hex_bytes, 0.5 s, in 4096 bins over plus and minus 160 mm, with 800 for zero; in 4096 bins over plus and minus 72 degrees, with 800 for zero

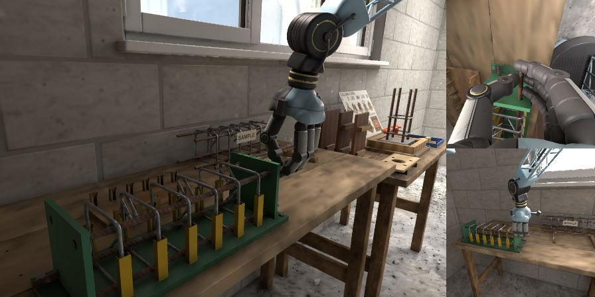R 140 207 667, -12 98 12, 71 18 -68, 4, tips 0 -13 173, 30 -3 172, 0 14 179, -30 14 178. Camera 318, 0 25 97, 100 -2 0

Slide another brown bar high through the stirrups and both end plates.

7F97F47FD800800801EF480079281B80083780580087781680087A814
